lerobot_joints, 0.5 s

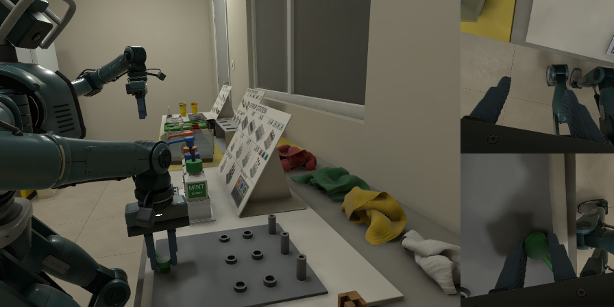R joints 89 89 -108 133 -104 75 -40, 294 -347 40, 1 -1 -100, -100 8 -1, 27. L joints 104 70 -79 124 -73 107 -134, 344 286 252, 1 0 -100, -18 -98 0, 65. Torso joints 319. Base. Camera 241 -903 392, 33 91 -26, 93 -36 -5
{"right_j1.pos": 88.5, "right_j2.pos": 88.8, "right_j3.pos": -108.3, "right_j4.pos": 132.5, "right_j5.pos": -104.4, "right_j6.pos": 75.4, "right_j7.pos": -39.7, "right_grip.pos": 25, "left_j1.pos": 103.7, "left_j2.pos": 70.2, "left_j3.pos": -79.2, "left_j4.pos": 123.6, "left_j5.pos": -72.6, "left_j6.pos": 106.6, "left_j7.pos": -133.8, "left_grip.pos": 59, "t1.pos": 319.4, "forward.pos": 0.0, "left.pos": 0.0, "turn_left.pos": 0.0}

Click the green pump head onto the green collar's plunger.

{"right_j1.pos": 97.4, "right_j2.pos": 83.9, "right_j3.pos": -101.3, "right_j4.pos": 134.2, "right_j5.pos": -93.1, "right_j6.pos": 86.8, "right_j7.pos": -46.0, "right_grip.pos": 15, "left_j1.pos": 103.6, "left_j2.pos": 70.3, "left_j3.pos": -79.2, "left_j4.pos": 123.6, "left_j5.pos": -72.7, "left_j6.pos": 106.5, "left_j7.pos": -133.8, "left_grip.pos": 59, "t1.pos": 319.9, "forward.pos": 0.0, "left.pos": 0.0, "turn_left.pos": 0.0}
